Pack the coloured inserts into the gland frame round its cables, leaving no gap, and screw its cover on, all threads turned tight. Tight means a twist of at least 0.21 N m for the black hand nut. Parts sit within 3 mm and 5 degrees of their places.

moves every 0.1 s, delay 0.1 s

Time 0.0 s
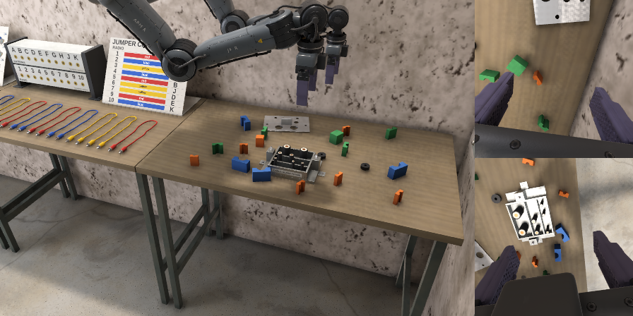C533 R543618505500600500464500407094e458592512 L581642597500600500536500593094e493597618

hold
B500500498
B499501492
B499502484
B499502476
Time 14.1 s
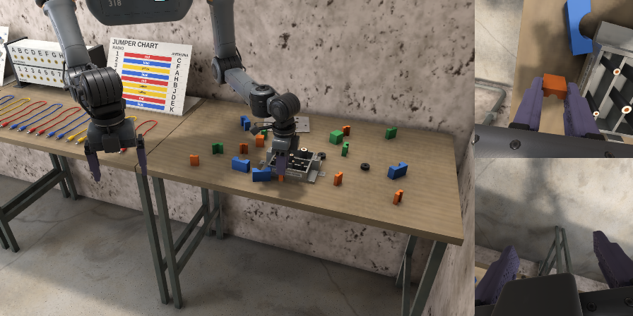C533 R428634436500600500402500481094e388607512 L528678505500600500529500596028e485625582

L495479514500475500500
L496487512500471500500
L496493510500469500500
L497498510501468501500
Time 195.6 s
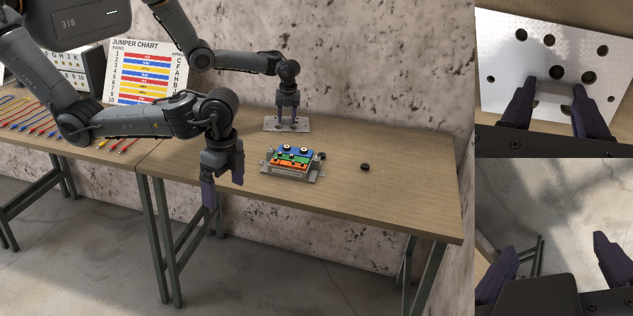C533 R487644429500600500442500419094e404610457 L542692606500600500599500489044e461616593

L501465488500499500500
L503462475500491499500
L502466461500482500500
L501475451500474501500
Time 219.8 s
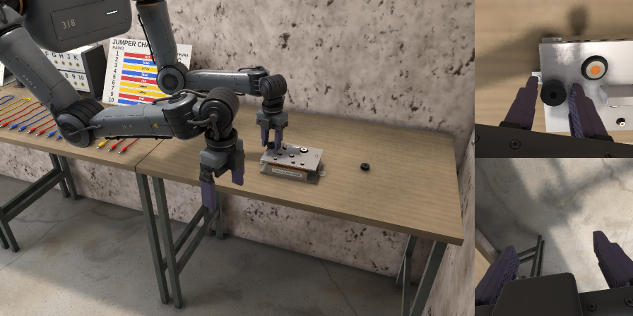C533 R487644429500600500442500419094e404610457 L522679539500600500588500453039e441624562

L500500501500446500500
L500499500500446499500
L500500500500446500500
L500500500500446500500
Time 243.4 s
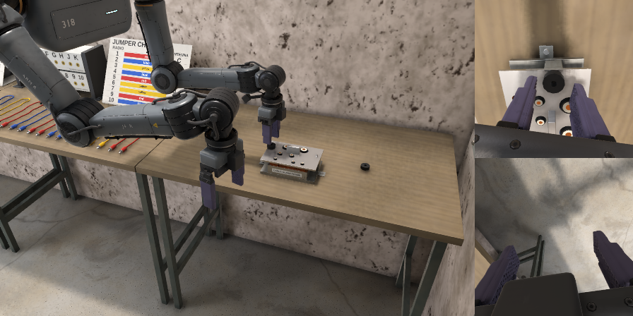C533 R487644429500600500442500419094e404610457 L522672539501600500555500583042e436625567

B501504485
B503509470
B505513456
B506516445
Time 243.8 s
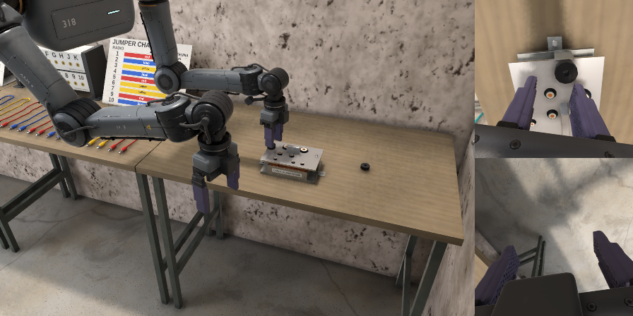C533 R483644424500600500437500423094e402610458 L525673532501600500560500580042e439625566

B506518437
B507519432
B507520430
L500499499 B507519432
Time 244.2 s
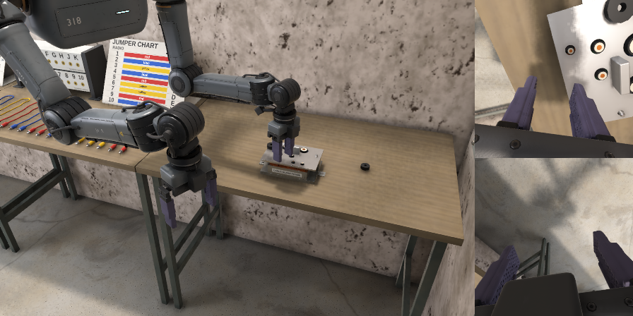C533 R468644411500600500423500437094e396610460 L530673508501600500575500566042e453625559

B507518437
B506516444
B504513455
B503509468
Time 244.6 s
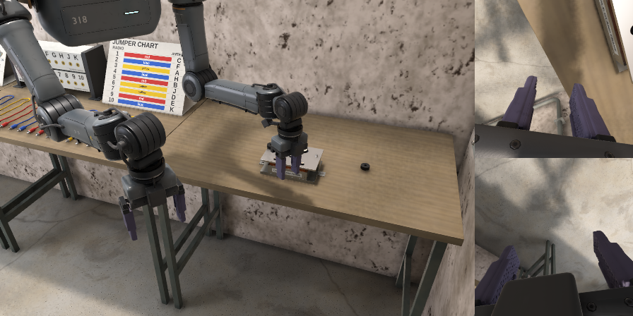C533 R452643402500600500412500452094e390610464 L531672486501600500586499551042e465625549

B502505482
hold
hold
hold
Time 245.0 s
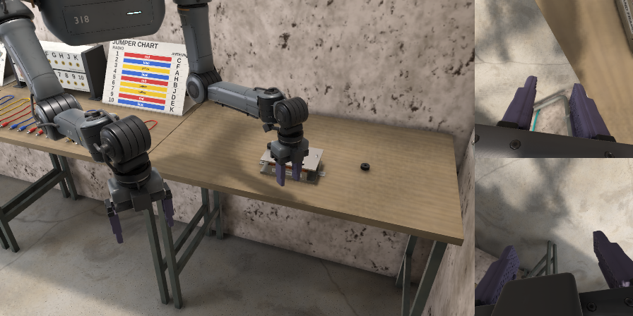C533 R447644400500600500410500456094e388610465 L530672480501600500588500547042e468625546

hold
hold
L512500509500491500504
L525500518500481500500
L535500526500474500500
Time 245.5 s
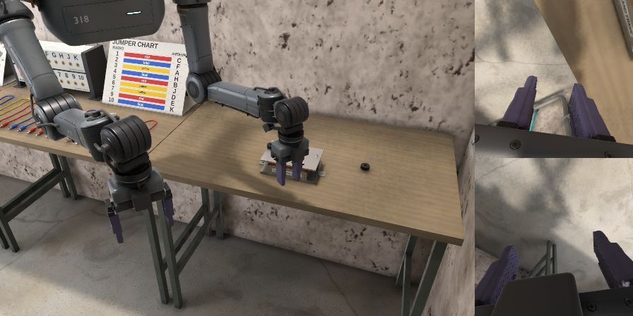C533 R447644400500600500410500456094e388610465 L532672481501600500586500552042e469625546

L540500530500470500500
L542500531500468500500
L543499531500468500500
L542499531500468500500
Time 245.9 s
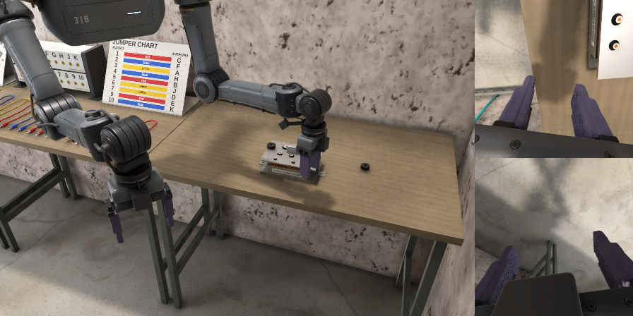C533 R447644400500600500410500456094e388610465 L550672493500600500555500584046e476624545

L542500531501468500500
L542500531501468500500
L543499531500468499500
L542499531500468499500
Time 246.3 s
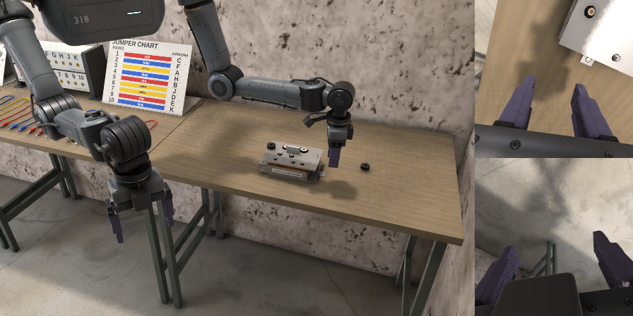C533 R447644400500600500410500456094e388610465 L570672506500600500508500600046e488621544

L542501531500468500500
L543506531500468500500
L541511530500470500500
L533513525501475499500
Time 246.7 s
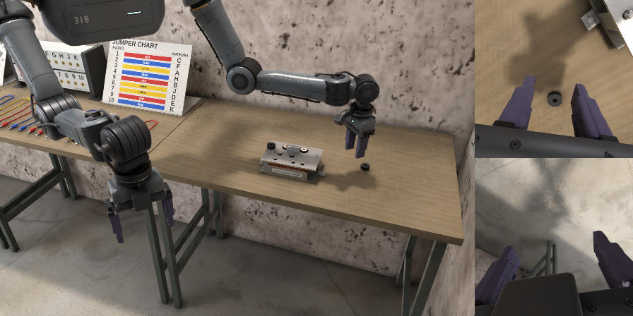C533 R448644400500600500410500456094e388610465 L589674519499600500459500591046e503615542

L525513518501481499500
L513508509500490500500
L504502503
hold
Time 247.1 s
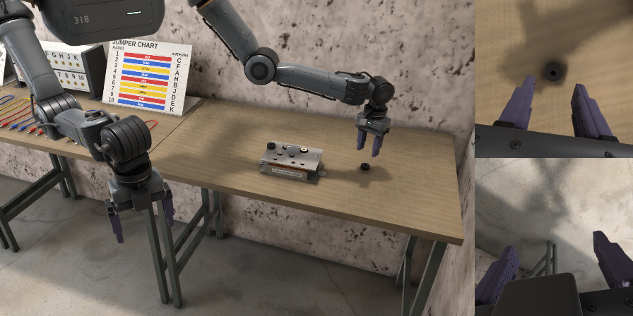C533 R448644400500600500410500456094e388610465 L601678526499600500434500575046e514607540

hold
L500520499
L499539498
L498537498
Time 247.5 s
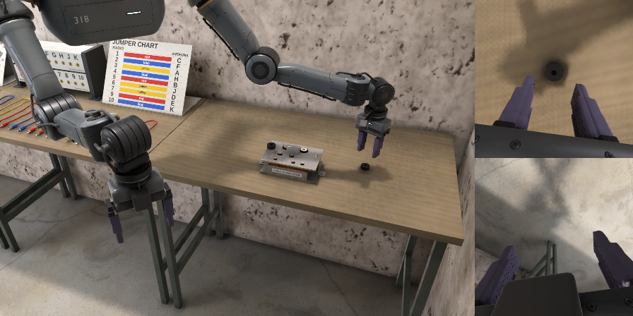C533 R448644400500600500410500456094e388610465 L601682526500600500435500576046e515607539

L500524500
L501512500
hold
hold
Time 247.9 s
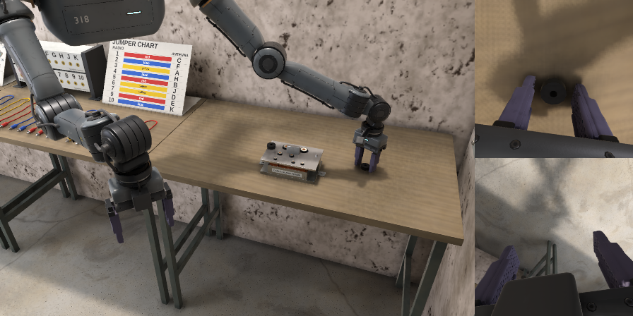C533 R448644400500600500410500456094e388610465 L601694526499600500435500576046e520602538

hold
L500500500500499500460
L500500500500499500460
L500500500500500500460
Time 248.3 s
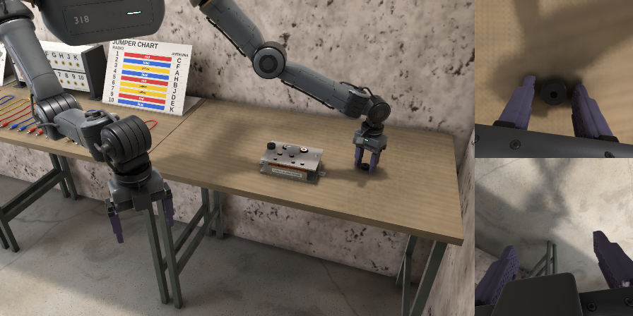C533 R447644400500600500410500456094e388610465 L601694526500600500434500575046e520602538

hold
L500500500500500500461
hold
L499497500
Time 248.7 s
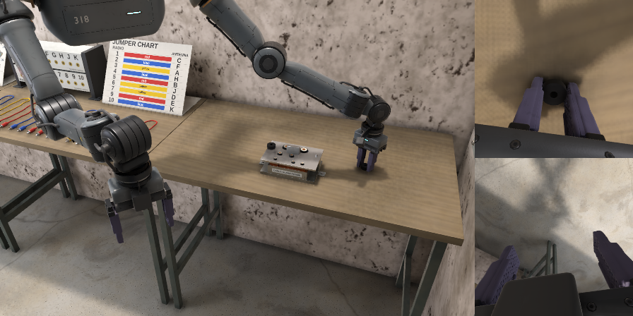C533 R448644400500600500410500456094e388610465 L601694526500600500434500575028e520602538

L496483500
L489468500500499500500
L474465498501492500500
L460469496501484500500
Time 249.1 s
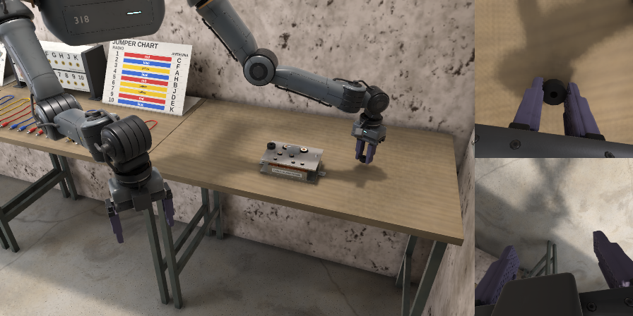C533 R448644400500600500410500456094e388610465 L597684526500600500432500573028e513608539

L451478494500477500500
L450486495500472501500
L460494496500470501500
L472499497500469501500
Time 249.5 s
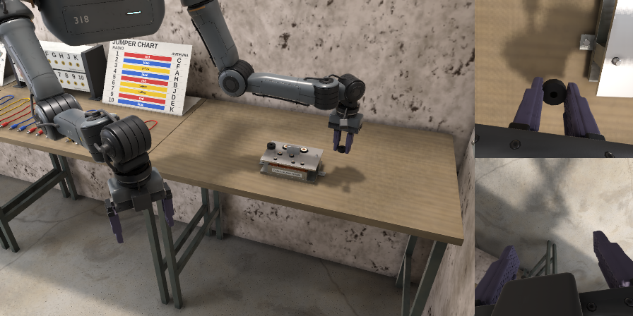C533 R447644400500600500410500456094e388610465 L577675525501600500410501544028e494619546

L477500497500470501500
L477500498500470500500
L476501498500470500500
L477501498500471500500
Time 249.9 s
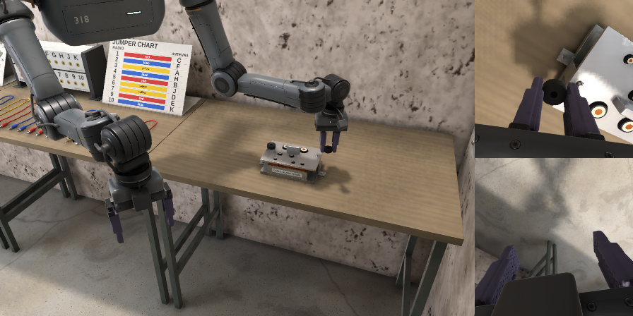C533 R448644400500600500410500456094e388610465 L566675525500600500400500499028e488622552

L482501498500476500500
L487502499500483501500
L494502500500491501500
L498501500
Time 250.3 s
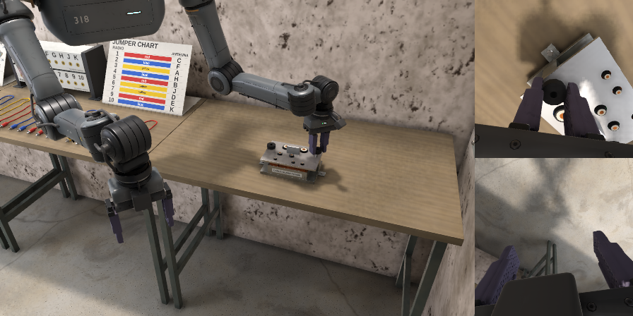C533 R447644400500600500410500456094e388610465 L559676524500600500406500467028e485623557

hold
hold
hold
L501502500
L501503500
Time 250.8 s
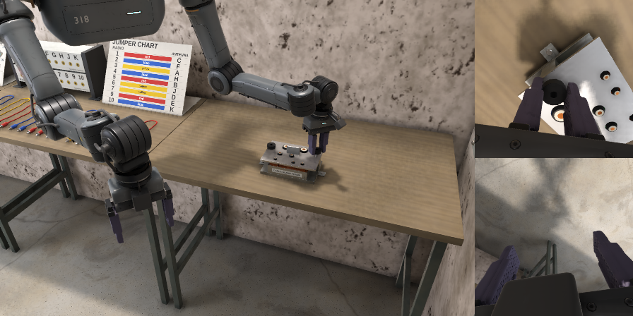C533 R448644400500600500410500456094e388610465 L559676525500600500406500466028e485623557

L501502499
L500502500500503500500
L500502500500519500500
L499502500500536500500
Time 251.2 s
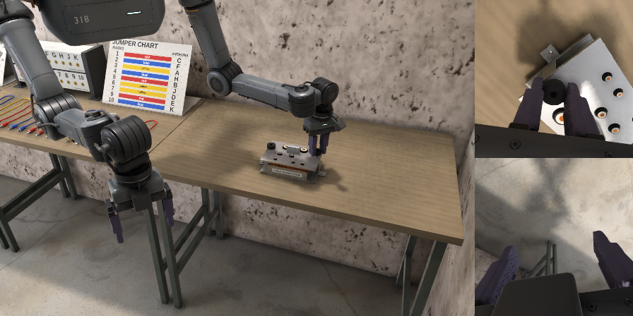C533 R448644400500600500410500456094e388610465 L559677524500600500404500472028e485623556

L499501500500544499500
L500501500500545499500
L500501500500545500500
L500500500500545500500
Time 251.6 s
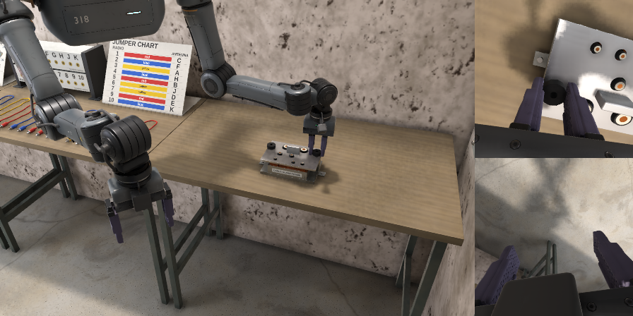C533 R447644400500600500410500456094e388610465 L558678524501600501407500537027e480624555

L500501500500544500500
L500501500500545501500
L500501500500545501500
L500501500500545500500
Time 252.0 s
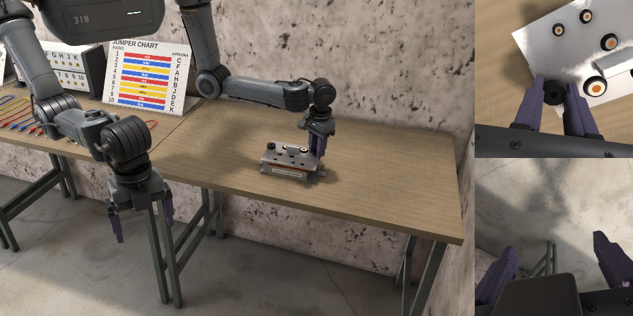C533 R447644400500600500410500456094e388610465 L558678524500600500453500588027e475625554

L500501500500545500500
L500501500500545500500
L501501500500545500500
L501501500500545500500
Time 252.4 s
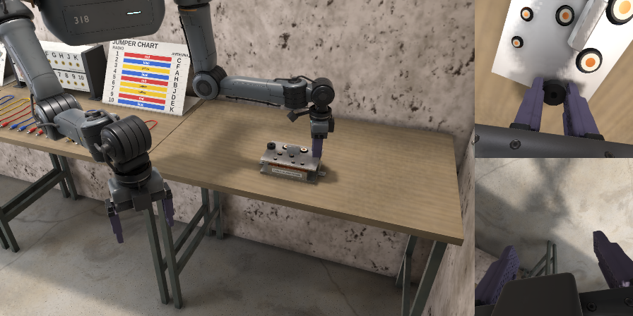C533 R447644400500600500410500456094e388610465 L558678525501600500520500598027e472625553

L501502500500545500500
L501501500500544500500
L501501500500544500500
L501501500500545500500
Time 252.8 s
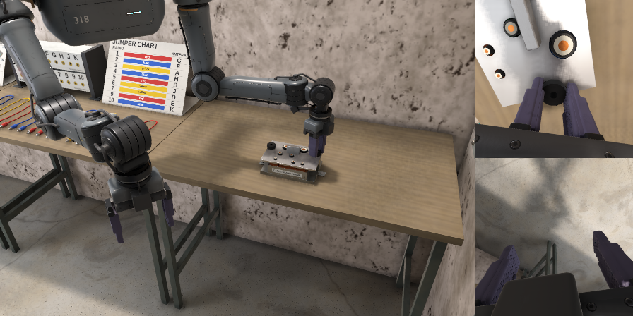C533 R447644400500600500410500456094e388610465 L558678525500600499578500563027e471625551

L501501500500545500500
L501502500500545500500
L501501500500545500500
L501501500500545500500
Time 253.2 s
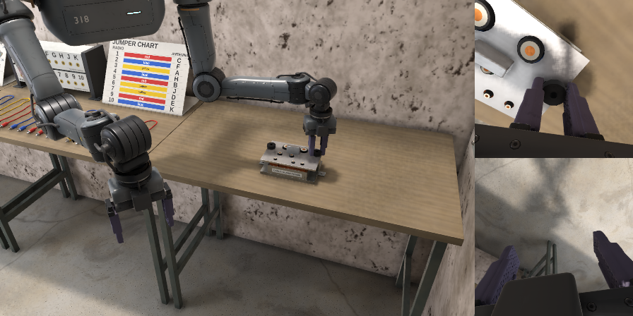C533 R447644400500600500410500456094e388610465 L559678525500600499600500498027e472625549

L501502500500545500500
L501502500500545500500
L501501500500544500500
L501501500500544500500
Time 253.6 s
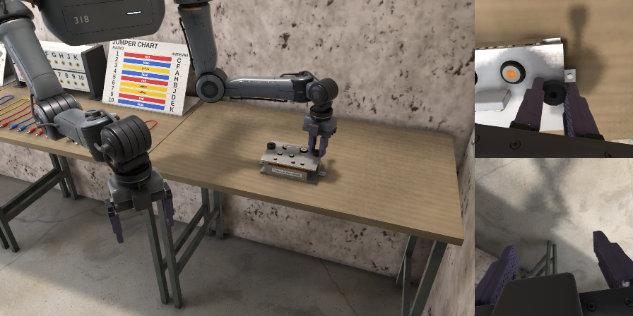C533 R448644400500600500410500456094e388610465 L559678525499600500575500434027e474624546

L501501500500545500500
L501502500500545500500
L500502500500545500500
L500501500500544500500
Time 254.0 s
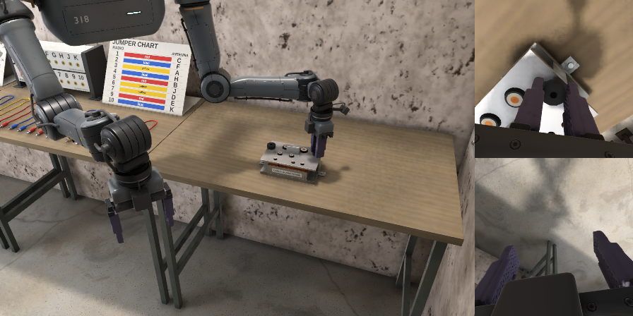C533 R448644400500600500410500456094e388610465 L559678525499600500516500401027e478624543

L500501500500545500500
L500501500500545500500
L500502500500545500500
L500502500500544500500
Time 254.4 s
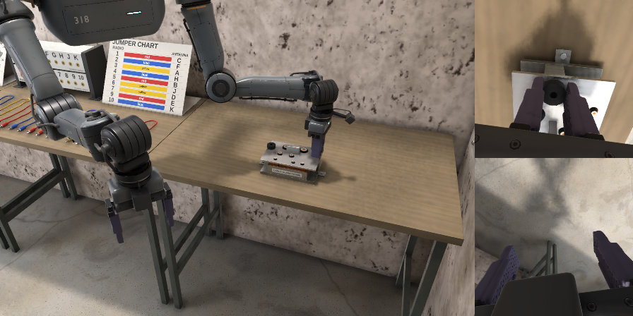C533 R448644400500600500410500456094e388610465 L559678524500600500449500414027e482622540

L500502500500534500500
L500502500500516500500
hold
hold
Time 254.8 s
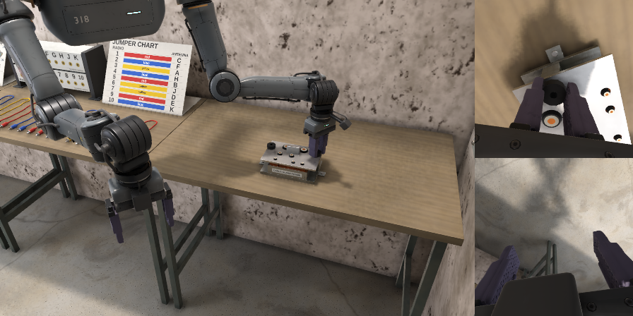C533 R448644400500600500410500456094e388610465 L559678524500600500419500442027e485621538

L500500500500500500500
hold
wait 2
L500500500500499500512
hold
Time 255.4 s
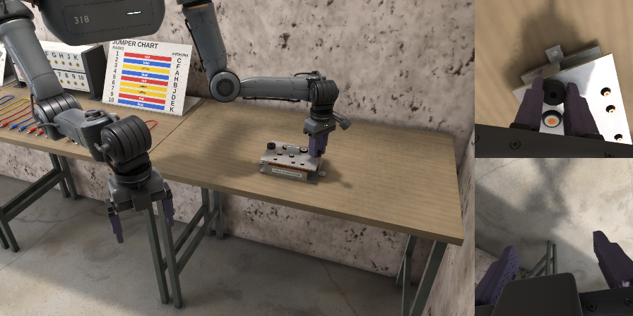C533 R448644400500600500410500456094e388610465 L559678524500600501419500442027e485621538

hold
hold
hold
hold
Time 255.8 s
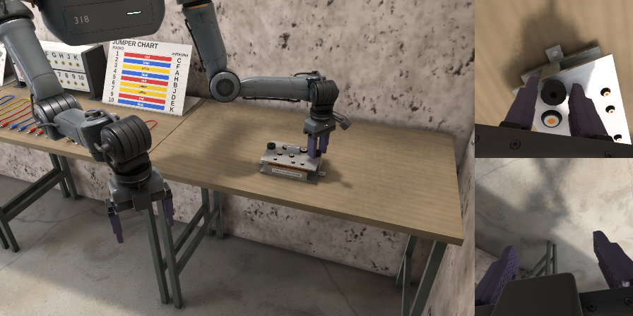C533 R448644400500600500410500456094e388610465 L559678524500600501419500441039e485621538

L500500500500499500500
L500501500500481500500e490504510
L500501500500458500500
L499502501500447500500
L501501500500445499500
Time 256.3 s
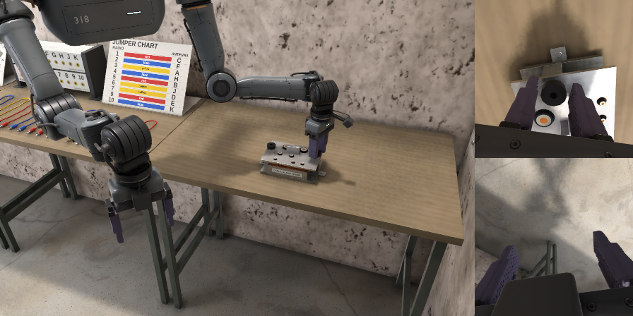C533 R447644400500600500410500456094e388610465 L559679525499600501441500419039e482623541

L500500500500446499500
L499500500500446500500
L500500500500445500500
L500500500500445500500
